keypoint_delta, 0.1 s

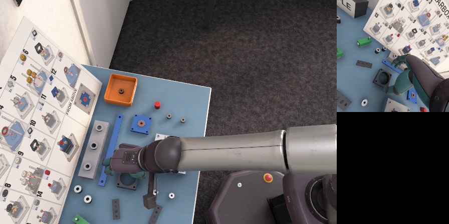R -67 849 205, 1 100 1, -98 1 19, 68, tips 15 5 124, 24 88 125, 6 89 125, -10 41 65, -21 39 59. Base. Camera 925, 5 91 42, 100 -6 0

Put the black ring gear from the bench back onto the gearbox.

R501526500494500501503499497t500500500i500500500m500500500r500500500l500500500 B500500500
